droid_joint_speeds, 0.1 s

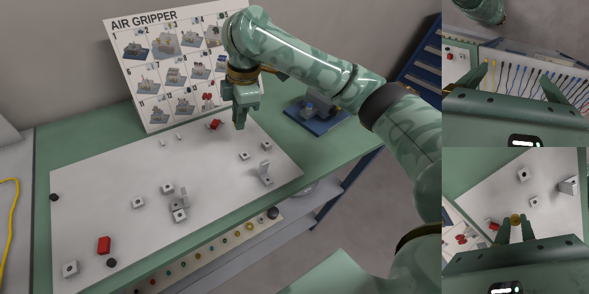R joints 70 47 -50 104 129 -141 26, 496 -272 950, 1 2 -100, -97 25 0, 22. L joints 37 146 -23 131 162 -85 32, 268 411 1123, 0 0 -100, 0 100 0, 110. Torso joints 285. Base. Head -29 49. Camera 156 -38 1318, 58 -32 -75, -48 -88 0

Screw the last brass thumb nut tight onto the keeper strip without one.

[-0.02, 0.39, 0.26, -0.26, 0.16, -0.07, -1.81, 1.00, 0.01, 0.01, 0.01, 0.01, 0.01, 0.00, 0.00, 0.00, -0.001, 0.000, 0.000, 0.00, 0.00, 0.00]
